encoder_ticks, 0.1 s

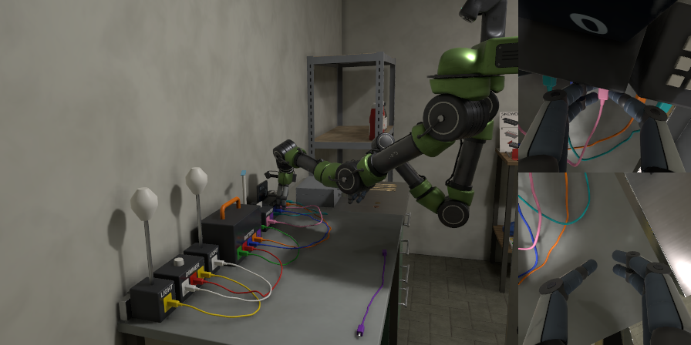R joints -7 3 136 32 -104 120, 480 -131 81, 34 -8 -94, -21 -98 0, 21, tips 0 -19 145, 12 19 146, -12 19 147. L joints -20 52 52 24 -76 126, 748 -47 46, 10 11 -99, 33 -94 -7, 12, tips 0 14 144, 12 -15 147, -12 -16 146. Torso joints 565. Base. Camera -101 1402 526, 54 -82 -20, -84 -54 -4
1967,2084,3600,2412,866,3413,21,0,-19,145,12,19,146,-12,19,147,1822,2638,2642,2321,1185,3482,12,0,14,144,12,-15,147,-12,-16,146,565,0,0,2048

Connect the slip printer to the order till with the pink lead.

1966,2083,3602,2412,865,3413,21,0,-19,145,12,19,146,-12,19,147,1821,2630,2659,2318,1183,3485,14,0,15,143,12,-16,146,-12,-16,146,565,0,0,2048
